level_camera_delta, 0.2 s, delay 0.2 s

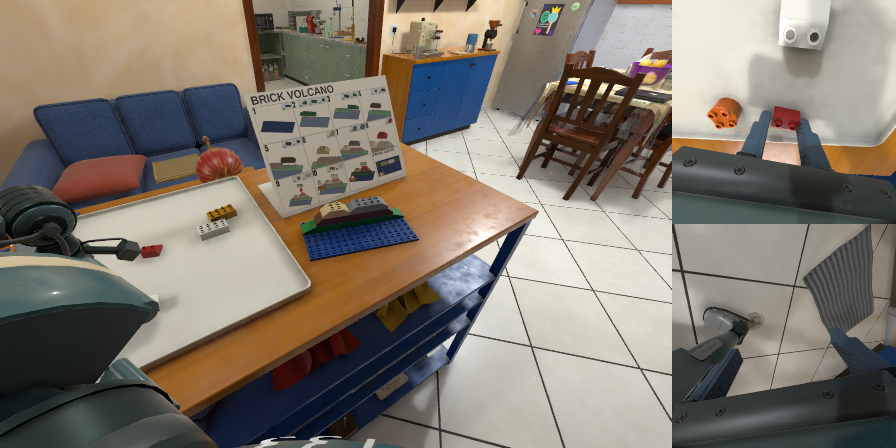R 281 810 -277, -22 90 -37, 21 -33 -92, 110. L -422 406 253, -25 96 -9, 33 -1 -94, 33. Base. Head 30 39. Camera 1291, 0 63 78, 100 0 0

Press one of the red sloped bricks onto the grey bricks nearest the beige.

L500493500500500500490 B500500500
